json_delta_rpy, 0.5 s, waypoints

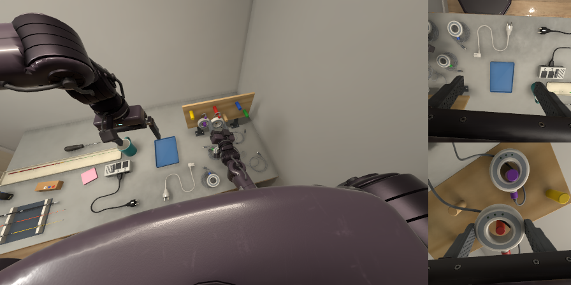R 565 -124 1039, 99 6 -9, -1 91 42, 74. L 408 176 1243, 0 0 -100, 0 100 0, 110. Camera 120 -13 1639, 49 -10 -87, -21 -98 0

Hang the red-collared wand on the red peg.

{"right": {"position": {"x": 19.1, "y": 0.6, "z": 13.5}, "rotation": {"roll": -0.1, "pitch": -0.4, "yaw": -0.5}, "grip": 0.58}, "left": {"position": {"x": -0.1, "y": 0.1, "z": 0.1}, "rotation": {"roll": 0.0, "pitch": 0.0, "yaw": 0.2}}}
